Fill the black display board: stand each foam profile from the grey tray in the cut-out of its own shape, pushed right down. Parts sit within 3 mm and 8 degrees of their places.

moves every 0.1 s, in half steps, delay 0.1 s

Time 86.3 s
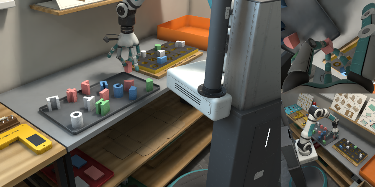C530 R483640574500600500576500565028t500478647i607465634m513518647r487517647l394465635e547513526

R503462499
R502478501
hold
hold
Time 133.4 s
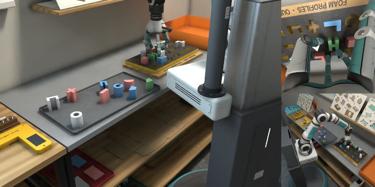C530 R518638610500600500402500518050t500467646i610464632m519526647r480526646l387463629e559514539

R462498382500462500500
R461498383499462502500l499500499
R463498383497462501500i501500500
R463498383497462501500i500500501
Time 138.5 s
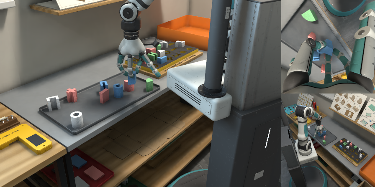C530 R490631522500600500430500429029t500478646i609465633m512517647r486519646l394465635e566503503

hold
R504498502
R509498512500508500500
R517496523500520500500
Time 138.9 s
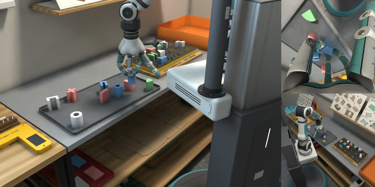C530 R490631522500600500430500429029t500478646i609465633m512517647r486519646l394466635e566503503

R529492543497536501500
R542490561497550501500
R552490576500560500500
R555492584500566500500
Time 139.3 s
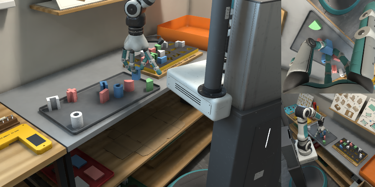C530 R495630531500600499414499449029t500478646i609465633m512517647r486519646l394466635e569503504

R555494584500570500500
R556498585501570498500
R556498587501570498500
R556498587500570500500
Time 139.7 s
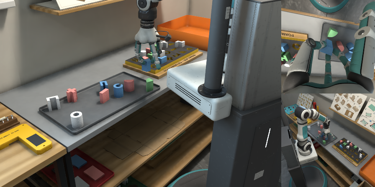C530 R508629552499600498400499506029t500478646i609465633m512517647r486519646l394466635e573502506

R556500585500570500500m500498499
R556500585501570498500
R556498587501570498500
R557500588501570498500
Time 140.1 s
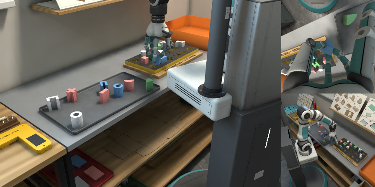C530 R520629571498600498417499556029t500478646i609465633m513517646r486519646l394466635e572503512

R557500588501570498500
R557498588501570498500
R557498588501570498500
R556498587503568499500
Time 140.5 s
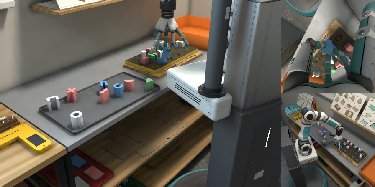C530 R531629588498600498452500588028t500478646i609465633m513517646r486519646l394466635e571504519

R556500585503568499500
R556498585501570498500
R556498585500570500500m498499500
R558500586500570500500
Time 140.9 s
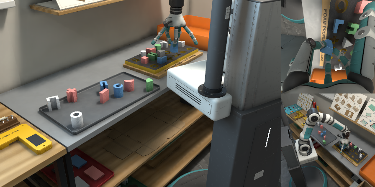C530 R542629608498600500504500600028t500478646i609465633m513517646r486519646l394466635e571508529

R558500586501568498500
R556500585501568498500
R557504583503570499500
R556508582503568499500
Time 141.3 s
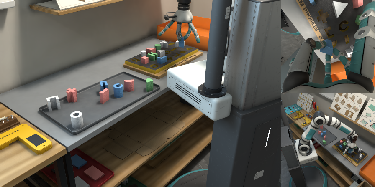C530 R555629628498600500554501584028t500478646i609465633m512517647r486519646l394466635e573513542

R552510576501562498500
R546510566501556498500
R533508548503542499500
R521504529502526501500
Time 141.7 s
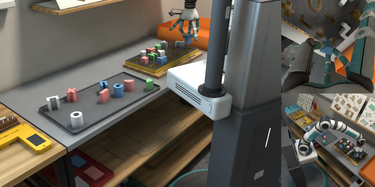C530 R566632645499600501587500549028t500478646i609465633m512517647r486519646l394466635e576521555

R509500514
R504500502501502498500
R501498498
hold
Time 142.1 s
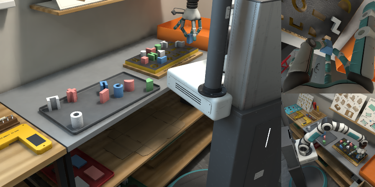C530 R568633649499600501593500538028t500478646i609465633m512517647r486519646l394466635e577524558

hold
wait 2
R499498497
hold
hold
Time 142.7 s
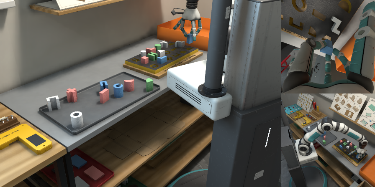C530 R568632649500600502592500538028t500478646i609465633m512517647r486519646l394466635e577523557

hold
R505502496501502507500
R506508494502502513500
R506514497499502518500
R504518500496500520500
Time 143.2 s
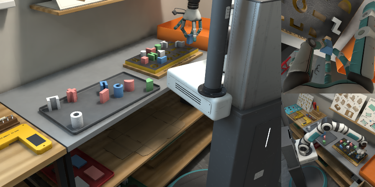C530 R569633649495600502593504537028t500478646i609465633m512517647r486519646l394466635e578523557

R506520501495500518500
R504520500495500513500
R503516499498500508500
R504514497
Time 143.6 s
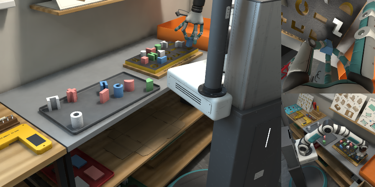C530 R569639649482598498591518537028t500478646i609465633m512517647r486519646l394466635e582527561

R507510499
R509508500
R509506500
R509504500
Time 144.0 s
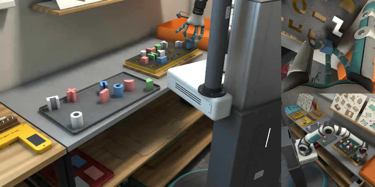C530 R570641649481598498591518537028t500478646i609465633m512517647r486519646l394466635e582528562

R507502499
R501504498
R495506497502500492500
R489508494504500484500
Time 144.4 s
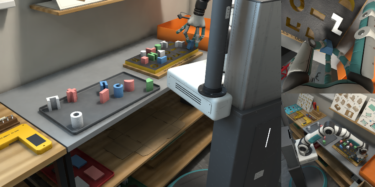C530 R571642649481598498591518537028t500478646i609465633m512517647r486519646l394466635e583528563

R485510494507500479500
R486514492508500477500
R489514494506500485500
R495510497504500493500
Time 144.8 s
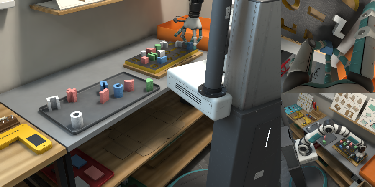C530 R569645649497600503593502537028t500478646i609465633m512517647r486519646l394466635e577527561

hold
R501500498
hold
hold
hold
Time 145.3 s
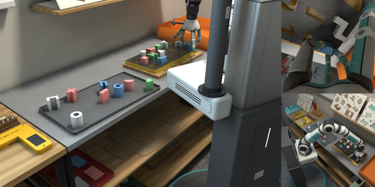C530 R568647649498600504593500537029t500478646i609465633m512517647r486519646l394466635e577527561

Rm499499499
Rt500501500
Rt500499500m500501500r500501500
Rm501501500r499501500
Rt500499500m501501500
Rt500498500m501501500r499501500
Rt500497500m502503500r498503500
Rt500493500i501500499m505507500r496506500l498499498
Rt500492500i503499498m506508500r495507501l495499497
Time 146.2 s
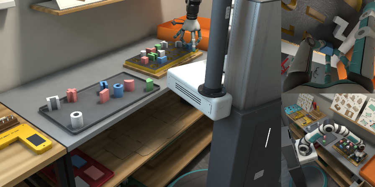C530 R568647649498600504593500537037t500474646i609465633m515520647r484522646l394465634e577527561

Ri503499497l495499496
Rt500497500i503499497r498502500l496499497
hold
R501496498
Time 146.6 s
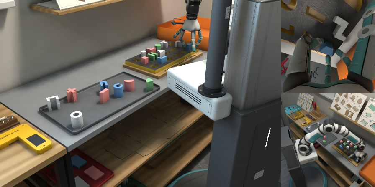C530 R568647649498600504593500537050t500468646i611464630m519526647r480527646l390465632e577527561

R501482498i501500499l497499497
R498466495
R487462482500498500500
R471470462498494499500
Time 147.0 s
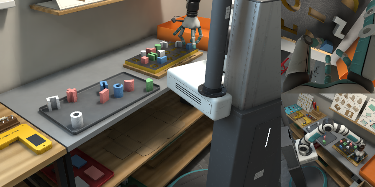C530 R568642648498600505593500537050t500468646i612464629m519527647r480526646l389464631e577525560

R448480436498488499500
R430486415498484499500
R422492401500484500500
R417496396500484500500
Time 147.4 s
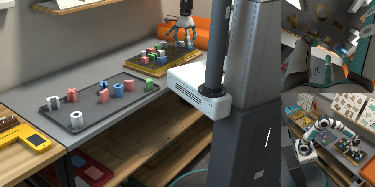C530 R556638632499600504589499546050t500468646i613464629m519527647r480526646l389464631e573518550

R417498396498482499500
R417500396498482499500
R417500396497482501500
R417498396497482501500
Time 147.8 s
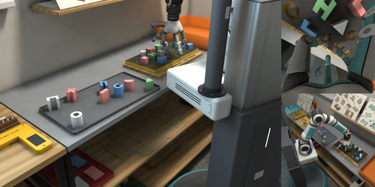C530 R537638609500600504582498557050t500468646i613464629m519527647r480526646l389464631e568511536

R417498396497484501500
R417498396497484501500
R417498396497482501500
R417498396497482501500
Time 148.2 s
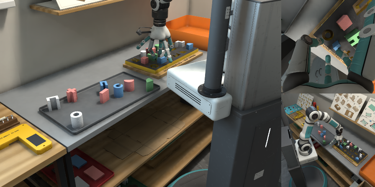C530 R516638583500600503572498569050t500468646i613464629m519527647r480526646l389464631e564507522

R417500396497482501500
R416498398497482501500
R416498398497482501500
R416500398497482501500
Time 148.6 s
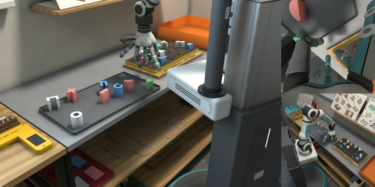C530 R498638560500600502562498579050t500468646i613464629m519527647r480526646l389464631e559506515

R417504396497482501500
R419508397496484500500
R423512406497486501500
R433514418496486503500
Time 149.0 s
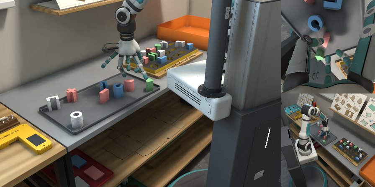C530 R483640540501600501553498585050t500468646i613464629m519527647r480526646l389464631e553507512

R450512441496490503500
R470508463497494501500
R486504483
R496498495499498502500
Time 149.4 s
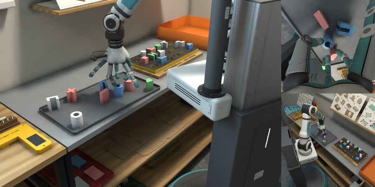C530 R473642528501600500547499588050t500468647i613464629m519527647r480526646l389464631e546510509

hold
hold
R502500501
hold
R504500502
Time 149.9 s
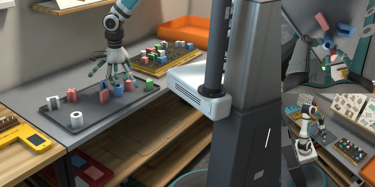C530 R473642528500600500546500589050t500468646i613464629m519527647r480526646l389464631e545510509

hold
hold
R502498501
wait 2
R503506499500502500500
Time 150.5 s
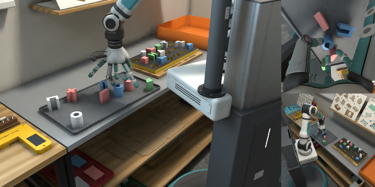C530 R473643528500600500546500589050t500468646i613464629m519527647r480526646l389464631e545510509

R503514499500504500500
R503522499
R503526499500502500500
R503524499
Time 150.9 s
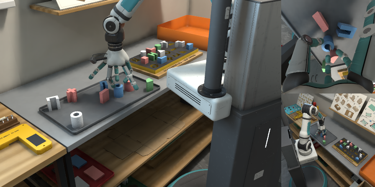C530 R473647528500600500548500588050t500468646i613464629m519527647r480526646l389464631e542512510

R502518501
R502508501
hold
hold
